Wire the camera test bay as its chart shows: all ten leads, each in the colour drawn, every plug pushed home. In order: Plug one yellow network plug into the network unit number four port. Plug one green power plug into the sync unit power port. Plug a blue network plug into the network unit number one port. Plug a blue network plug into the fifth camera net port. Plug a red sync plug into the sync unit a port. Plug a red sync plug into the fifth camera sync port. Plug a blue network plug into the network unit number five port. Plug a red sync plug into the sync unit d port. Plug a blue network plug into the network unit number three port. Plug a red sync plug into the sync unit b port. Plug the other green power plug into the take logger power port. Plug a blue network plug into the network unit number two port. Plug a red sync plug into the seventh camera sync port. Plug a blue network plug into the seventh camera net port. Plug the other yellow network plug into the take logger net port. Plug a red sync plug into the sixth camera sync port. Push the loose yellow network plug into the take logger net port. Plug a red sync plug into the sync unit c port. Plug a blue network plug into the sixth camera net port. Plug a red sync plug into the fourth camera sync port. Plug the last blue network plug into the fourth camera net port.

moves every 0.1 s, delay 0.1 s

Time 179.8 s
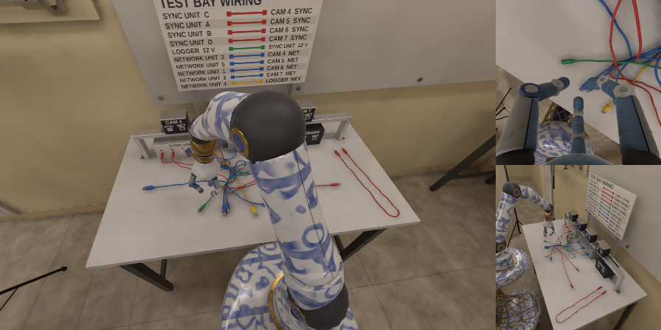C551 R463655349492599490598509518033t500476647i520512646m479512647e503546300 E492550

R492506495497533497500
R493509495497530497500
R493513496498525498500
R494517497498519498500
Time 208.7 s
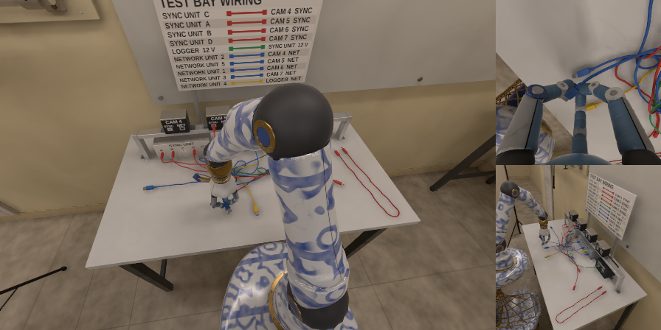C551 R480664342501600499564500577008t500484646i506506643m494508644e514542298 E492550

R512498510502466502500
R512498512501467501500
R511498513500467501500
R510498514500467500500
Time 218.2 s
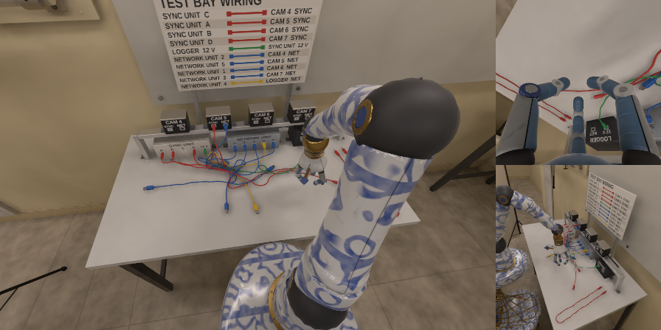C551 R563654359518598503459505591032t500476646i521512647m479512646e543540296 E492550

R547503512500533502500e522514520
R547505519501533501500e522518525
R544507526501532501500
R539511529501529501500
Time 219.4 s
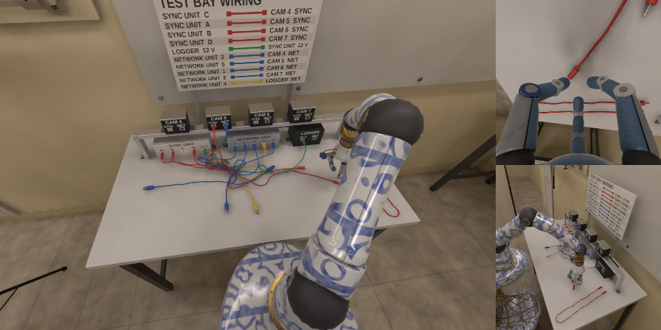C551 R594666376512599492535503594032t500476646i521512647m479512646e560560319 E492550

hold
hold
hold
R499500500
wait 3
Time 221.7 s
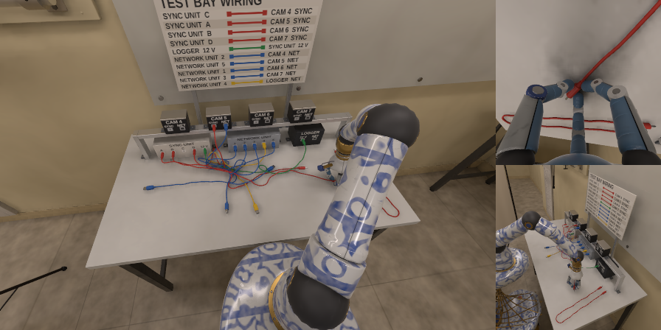C551 R594679375512599495524502597015t500483647i512507645m486508647e563564322 E492550

Ri498499501m500500499
Rt500502499i499500500m504498498
Rt500508497i493496496m511493495
Rt500513494i487492492m517490490
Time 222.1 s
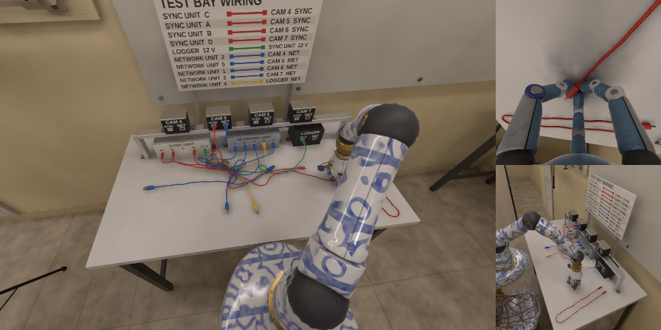C551 R594679375512599494524503597012t500483646i510506645m488507646e563564322 E492550

Rt500515493i486491490m517489489
Ri487491491
Rt500516492i485490489m515489489
R501502500t500519490i482488486m518487486
R501501500i481487485m519487485
hold
R501500501
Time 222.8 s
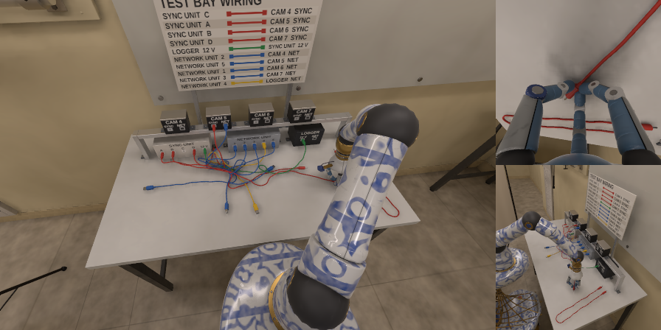C551 R594679374512599494524503597005t500485645i507506644m495506643e563564322 E492550

hold
R500500500t500517491i484489488m515488488
Rt500514493i487491491m512489491
Rt500513494i488491492m511490492
hold
R500498500
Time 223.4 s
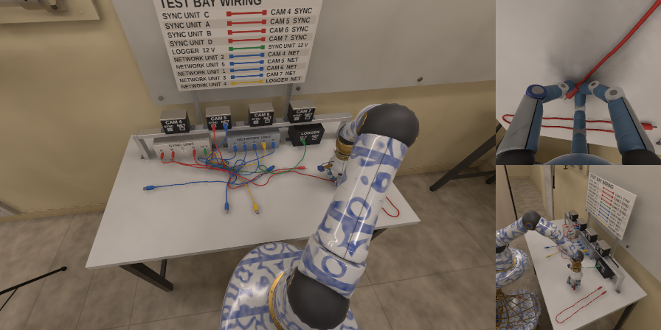C551 R594679374512599494524503597006t500485646i507506644m495506644e563564321 E492550

R500489500
R500478501500499500500
R497472502500495500500
R494472504500490499500
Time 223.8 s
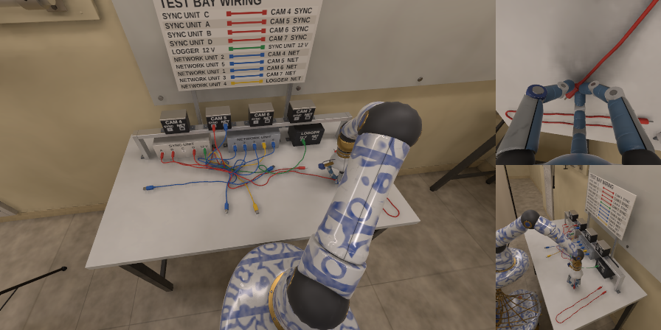C551 R594673375512599494523503597006t500485646i507506644m495506644e561560319 E492550

R490474507499484499500
R487476510499478499500
R484478512499473499500t500515492i486490490m513489490
R482479513500469498500t500517491i484489488m516488488
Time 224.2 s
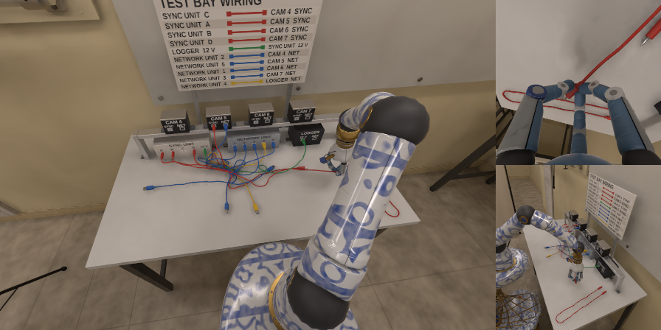C551 R589662378515599497497503600006t500485646i507506644m495506644e558556315 E492550

R481480514500469498500t500519490i481488486m518487486
R481481513500469498500t500520489i480487485m519486485
R482481513500469498500
R482481513501468499500
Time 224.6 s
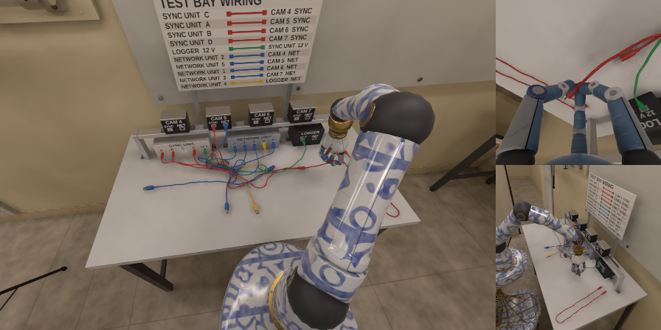C551 R582654384517598505454504589005t500485646i507506644m495506644e556552312 E492550

R482481513501468499500
R482482512501469499500e504495491
R482483512502469499500e505496492
R483483512502469499500e505497492
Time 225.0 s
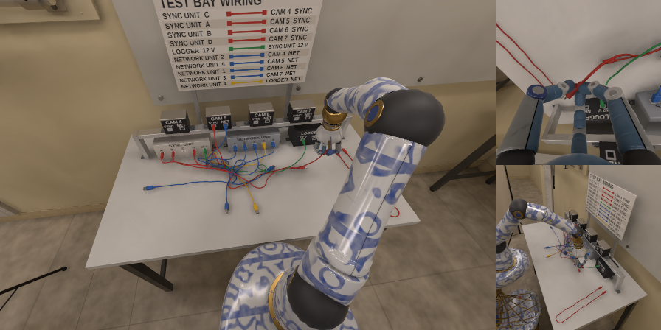C551 R574647389515598513419504559005t500485646i507506644m495506644e557550308 E492550

R483483512502469499500
R484484513502469499500
R484485512502468499500
R484486512502469500500
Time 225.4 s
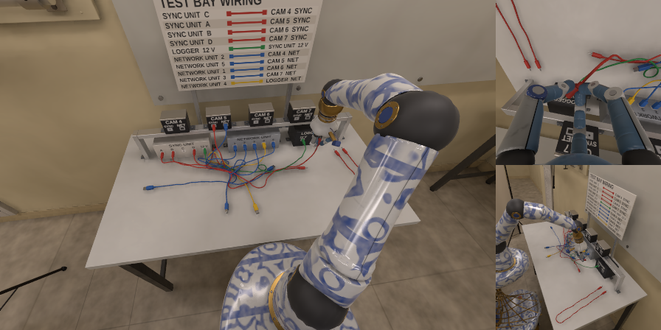C551 R567640395509597521402505518005t500485646i507506644m495506644e559549306 E492550

R485487514502471500500
R487490516502474500500
R489497519501479500500
R491502521501486500500
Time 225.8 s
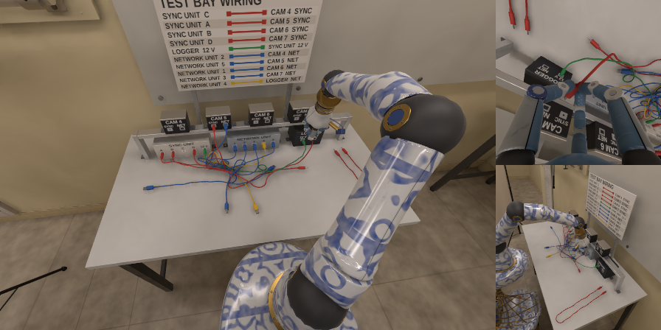C551 R561635401500597525403506478005t500485646i507506644m495506644e563553309 E492550

R493507522501492500500
R495508521t500515492i487490490m513489490
R498508516i486490490
R499505511t500514493i487491491m512490491
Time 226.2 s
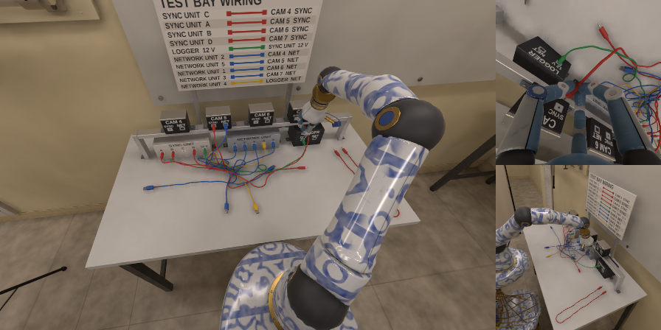C551 R558638410497597525406505468005t500485646i507506644m495506644e564559316 E492550

R499502505
hold
hold
hold
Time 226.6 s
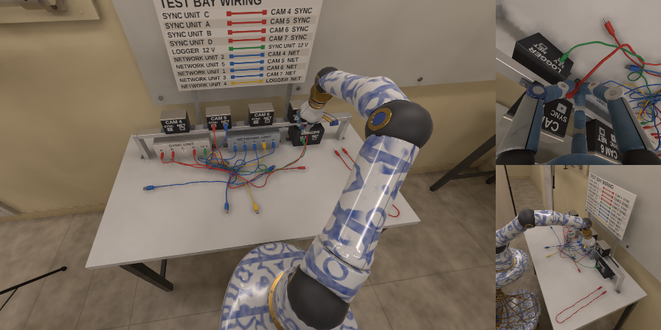C551 R558639412497597526406506468005t500485646i507506644m495506644e563560317 E492550

R496498503499502500500
R492496507497505500500
R490496509497507500500
R491496508497507500500
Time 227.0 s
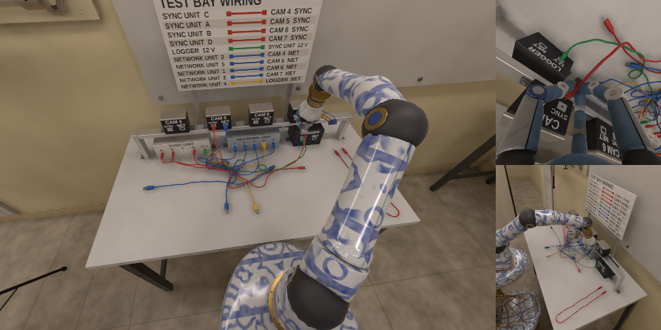C551 R556638414498597524404505472005t500485646i507506644m495506644e561562320 E492550

R494497507
R496499506
R498502506
R498502506
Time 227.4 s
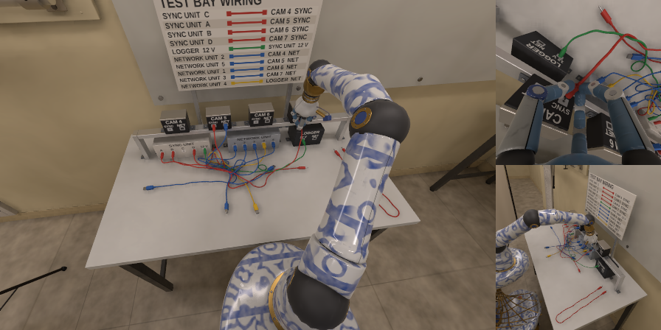C551 R554637416499598522403504477005t500485646i507506644m495506644e559564323 E492550

R497502505
R498501504501500500500
R499499503506497500500
R499496502510495500500
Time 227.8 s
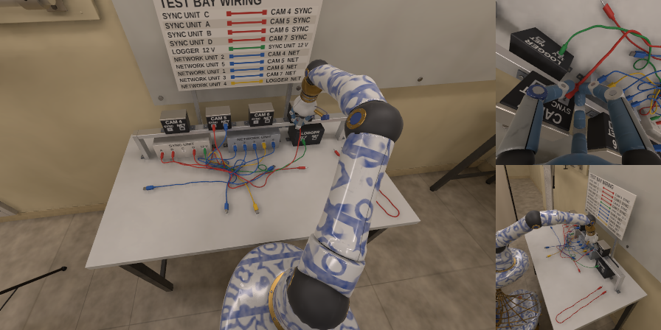C551 R553638419499597523403505476005t500485646i507506644m495506644e559565324 E492550

R500495501509496501500
Rt500517492i485489489m515488489
Rt500519490i482488486m517487486
Rt500521488i480486484m519486484
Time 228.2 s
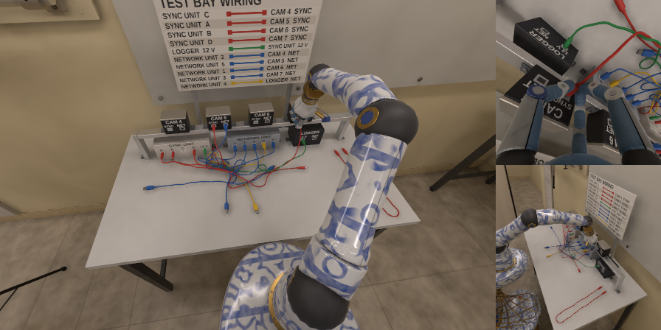C551 R553637419497595532404506472005t500485646i507506644m495506644e560562320 E492550

Rm519485484
Rt500522488i479486483m520485483
R499500503t500522487i478485482m521484482
R499500505m521484481
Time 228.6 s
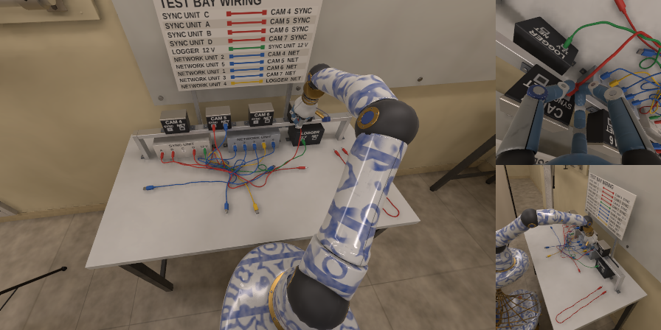C551 R553637419497595532404506472005t500486646i507506644m495506644e560562321 E492550

R499499506t500522487
R499499506
R498499506
R498500507
